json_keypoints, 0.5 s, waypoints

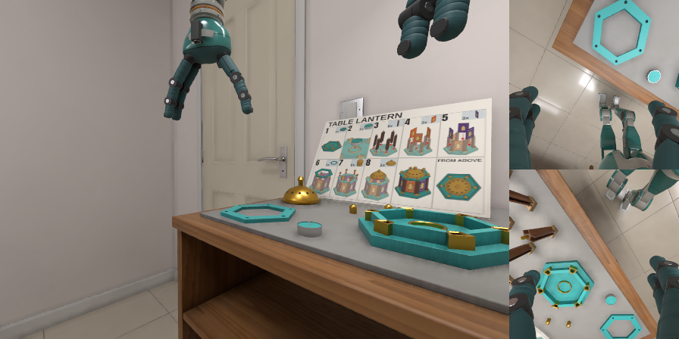R 395 -101 208, 0 1 -100, -51 86 1, 126, tips 0 -75 146, 12 74 147, -12 74 147. L 549 227 220, 0 0 -100, 0 -100 0, 126, tips 0 75 145, 12 -74 147, -12 -74 147. Base. Head 17 2. Camera 186 26 120, 96 30 -3, 30 -96 0
{"right": {"points": [395.9, -101.7, 328.0, 432.7, -163.5, 207.4, 358.0, -38.0, 208.7], "thumb": [0.0, -74.9, 145.6], "index": [11.5, 73.7, 146.7], "middle": [-11.5, 73.6, 146.7]}, "left": {"points": [549.4, 227.3, 339.7, 549.5, 154.1, 219.8, 549.4, 300.2, 219.6], "thumb": [0.0, 75.1, 145.4], "index": [11.5, -74.1, 146.5], "middle": [-11.5, -74.1, 146.5]}, "base": [0.0, 0.0, 0.000], "head": [0.300, 0.026]}

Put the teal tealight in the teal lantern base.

{"right": {"points": [394.5, -101.2, 328.5, 431.6, -163.0, 207.9, 356.8, -37.5, 209.1]}, "left": {"points": [548.3, 227.7, 340.2, 548.4, 154.7, 220.2, 548.3, 300.8, 220.2]}, "base": [5.0, -4.9, 0.026]}
